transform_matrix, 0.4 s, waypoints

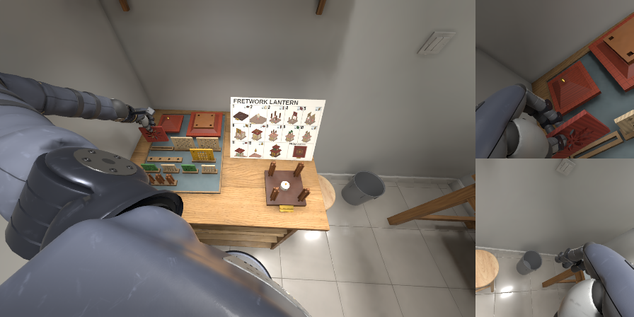R 530 -289 531, 0 0 -100, 100 0 0, 96, tips 15 -12 123, 21 106 124, 4 106 125, -13 107 122, -28 104 102. L 345 695 171, 0 0 -100, -79 -61 0, 1, tips 15 -39 124, 24 -55 125, 6 -55 125, -10 -40 60, -21 -40 54. Base. Head 35 56. Camera 109 41 767, 46 32 -83, 58 -82 0
right matrix: 0.000 1.000 0.000 0.530 1.000 0.000 0.000 -0.289 0.000 0.000 -1.000 0.531; gripper: 0.096; thumb: 0.015 -0.012 0.123; index: 0.021 0.106 0.124; middle: 0.004 0.106 0.125; ring: -0.013 0.107 0.122; little: -0.028 0.104 0.102
left matrix: 0.611 -0.792 -0.003 0.345 -0.792 -0.611 0.004 0.695 -0.005 0.000 -1.000 0.171; gripper: 0.001; thumb: 0.015 -0.039 0.124; index: 0.024 -0.055 0.125; middle: 0.006 -0.055 0.125; ring: -0.010 -0.040 0.060; little: -0.021 -0.040 0.054
base: 0.000 0.000 0.000
head: 0.613 0.978

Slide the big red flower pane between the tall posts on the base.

right matrix: 0.000 1.000 0.000 0.530 1.000 0.000 0.000 -0.290 0.000 0.000 -1.000 0.531
left matrix: 0.609 -0.793 -0.005 0.353 -0.793 -0.609 0.001 0.670 -0.004 0.003 -1.000 0.267; gripper: 0.000; thumb: 0.017 -0.052 0.120; index: 0.022 -0.049 0.123; middle: 0.005 -0.048 0.122; ring: -0.010 -0.041 0.058; little: -0.021 -0.040 0.052
head: 0.610 0.977
